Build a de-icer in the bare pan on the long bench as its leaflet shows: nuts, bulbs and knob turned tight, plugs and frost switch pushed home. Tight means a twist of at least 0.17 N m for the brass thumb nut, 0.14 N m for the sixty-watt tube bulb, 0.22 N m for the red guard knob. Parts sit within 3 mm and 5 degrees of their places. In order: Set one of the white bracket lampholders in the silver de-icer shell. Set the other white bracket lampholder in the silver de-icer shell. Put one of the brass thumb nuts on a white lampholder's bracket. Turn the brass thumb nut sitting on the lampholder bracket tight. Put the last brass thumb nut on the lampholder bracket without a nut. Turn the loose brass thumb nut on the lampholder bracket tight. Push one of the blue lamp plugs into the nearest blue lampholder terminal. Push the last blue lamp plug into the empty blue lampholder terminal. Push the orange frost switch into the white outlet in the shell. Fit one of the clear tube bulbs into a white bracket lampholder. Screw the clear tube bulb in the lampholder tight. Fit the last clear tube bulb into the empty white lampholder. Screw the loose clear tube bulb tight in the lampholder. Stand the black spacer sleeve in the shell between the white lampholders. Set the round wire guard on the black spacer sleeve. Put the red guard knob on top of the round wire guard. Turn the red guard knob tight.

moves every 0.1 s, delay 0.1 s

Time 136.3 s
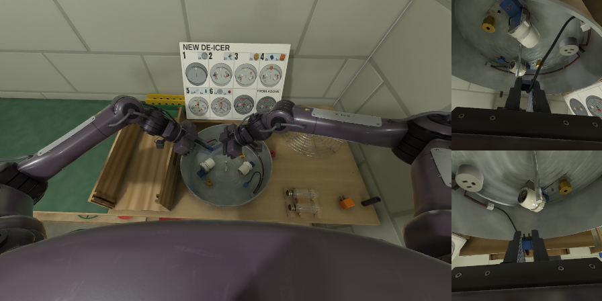C560 R491640332429571502497500400016e604568296 L490637332571571498499503600016e394585276

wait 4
L500499499
hold
hold
R501499499501500500512
L500499499
hold
hold
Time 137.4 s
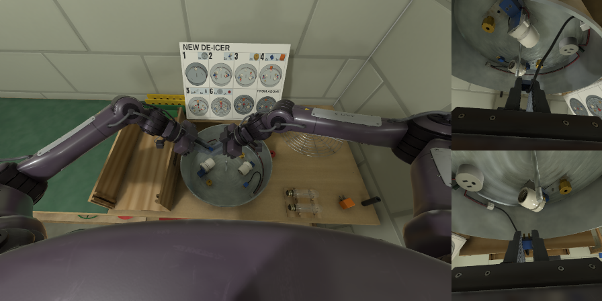C560 R491640332430571502497500400028e604568296 L490637333571571498499503600016e394585276

hold
hold
R507493498
R519481498
R529473498
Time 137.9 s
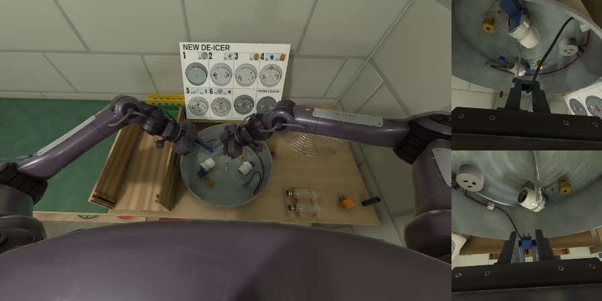C560 R494637332430571502497500400028e608566294 L490637332571571498499503600016e394585276

R533473496
R536477496 L498503496497496506500
R540482495e523485478 L492509491491488517500
R544484494e524486473 L488513487488483524500
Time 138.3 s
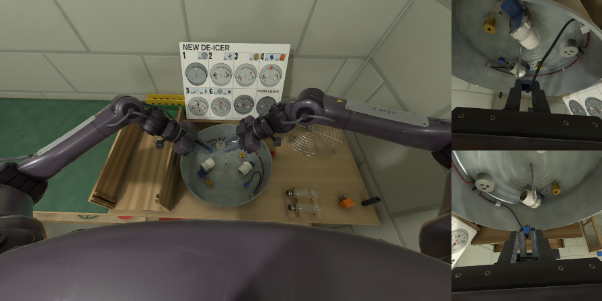C560 R509627331430571503497501400028e619559284 L489639332566576499494507600016e394584278

R546486494e523488471 L487513486489481525500e511490522
R547487493e520490470 L487513486490480525500e512482529
R547488493e518491470 L487513487492479525500e517479532
R546488493e515492471 L487514488495479524500e521479532
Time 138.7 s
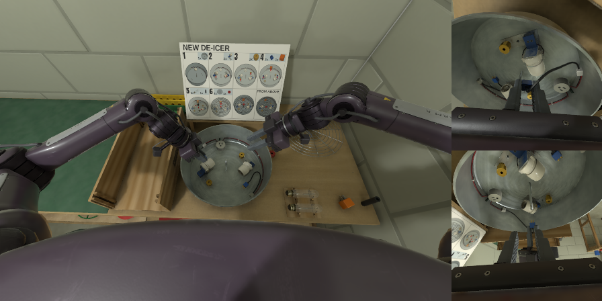C560 R529621329429571503497501400028e629554269 L483645326533594499460515591016e399578288

R546487493e512492472 L488514488497480522500e524480531
R545487493 L490515490498484518500e524484526
R544488494 L493516494499489511500e519488518
R540489494 L496514497500494506500e512493511
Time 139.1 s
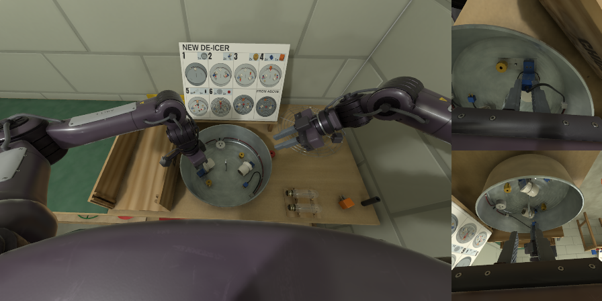C560 R550615327429571503497501400028e634551255 L478652322504600500435502576016e408571299

R533490494499500500500 L497510498500497503500e508497506
R524492496 L498505499e504498503
R514496498 L499502499
R507498499
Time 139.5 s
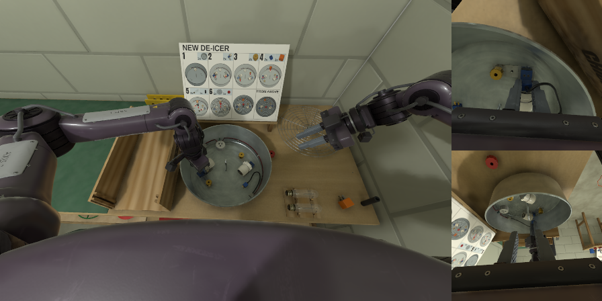C560 R564612325429570502497500400028e635550250 L477656322500600500432500573016e409570301

hold
hold
R499499498
L499499499
hold
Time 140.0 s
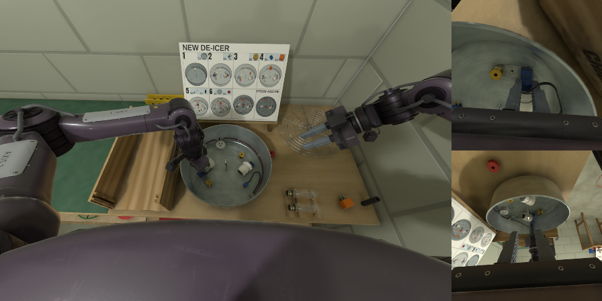C560 R565612325429571502497500400028e635550250 L477656322500600500432500573016e410570301

R498499499
R497499499 L498499499
R496499499
hold
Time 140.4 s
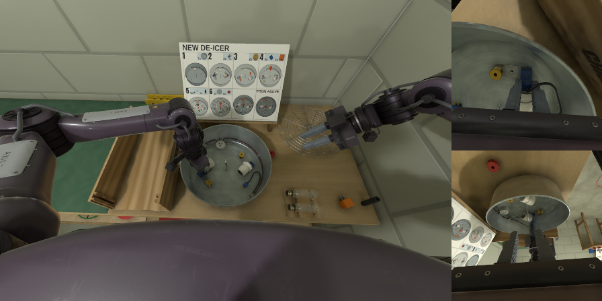C560 R564611325429571502497500400028e635550250 L477656322500600500432500573016e409570300

hold
hold
L500510499e504499503
L500518499500501500500e507497505
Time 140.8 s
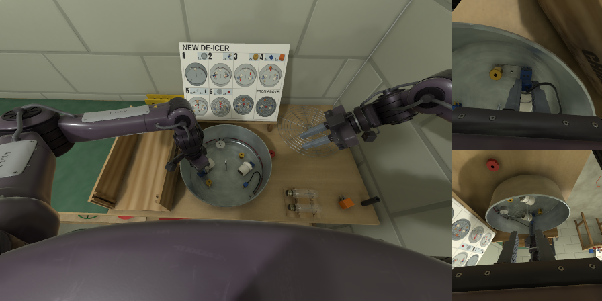C560 R564611325429571502497500400028e635550250 L477658322500600500432500573016e410569301

L500512499
L499503499
hold
hold
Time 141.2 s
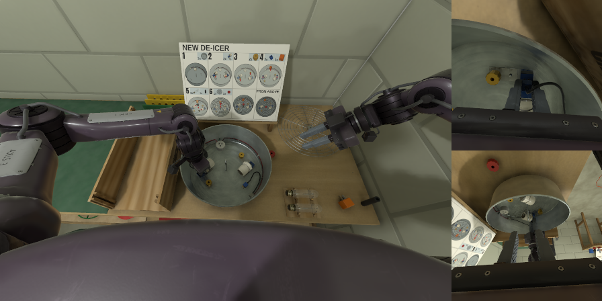C560 R564612325429571502497500400028e635550250 L477661322500600500432500574016e411569301

hold
L499503500
L499506500e504498503
L499505499
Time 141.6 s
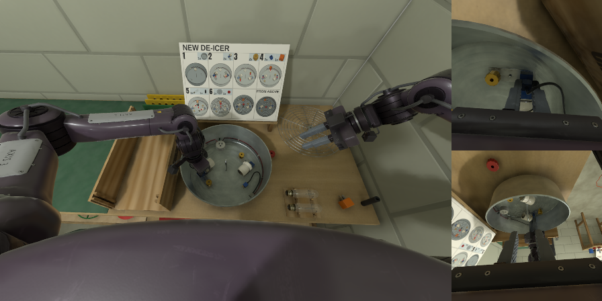C560 R564611325429571502497500400028e635550250 L477662322500600500432500574016e411569302

hold
hold
L499505499
hold
L499506499
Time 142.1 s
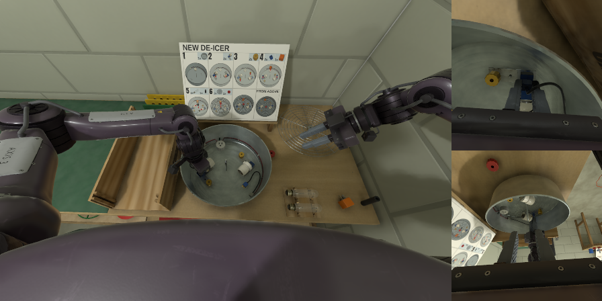C560 R564611325429571502497500400028e635550251 L477662322500600500432500574016e411568303

hold
hold
L499506499
L499509499
L499511499
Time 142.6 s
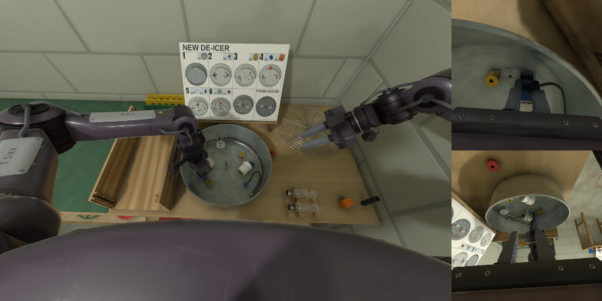C560 R564611326429571502497500400028e635550251 L477664322500600500432500574016e411569303

L499511500
hold
hold
hold
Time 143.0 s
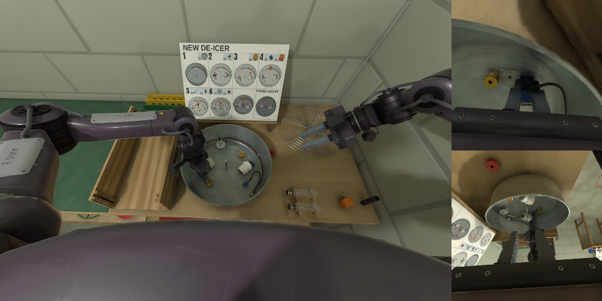C559 R564611326429571502497500400028e635550252 L477664323500600500432500574016e412569303

L499507500
L499504500
L499501500
L499499500
